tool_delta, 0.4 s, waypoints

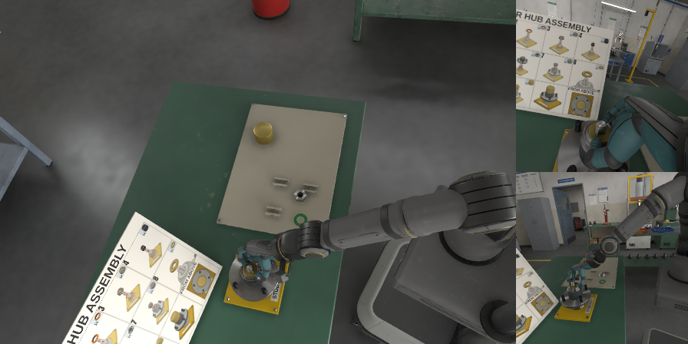R -154 958 251, -35 84 -42, -77 0 64, 18, tips 14 19 90, 14 60 91, 5 38 54. Base. Camera 1059, -12 88 47, 99 14 0

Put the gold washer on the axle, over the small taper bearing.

R500501500501500498486t500503499i500497500m500500500 B500500500
